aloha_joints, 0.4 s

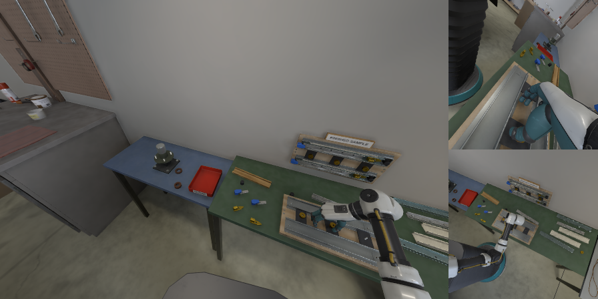R joints 19 33 85 69 -97 -75, 437 -343 41, 0 0 -100, 19 98 0, 55, tips 18 7 125, 24 77 125, 7 77 125, -10 41 67, -21 39 60. Torso joints 445. Base. Camera 73 11 698, 75 16 -64, 20 -98 0
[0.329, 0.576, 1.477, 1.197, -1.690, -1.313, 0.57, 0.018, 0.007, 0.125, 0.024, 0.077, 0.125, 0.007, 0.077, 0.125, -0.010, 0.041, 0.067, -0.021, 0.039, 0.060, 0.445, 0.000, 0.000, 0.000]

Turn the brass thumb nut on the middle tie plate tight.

[0.457, 0.540, 1.293, 1.141, -1.715, -1.409, 0.44, 0.017, 0.019, 0.125, 0.024, 0.078, 0.125, 0.007, 0.077, 0.125, -0.010, 0.041, 0.066, -0.021, 0.039, 0.060, 0.445, 0.000, 0.000, 0.001]
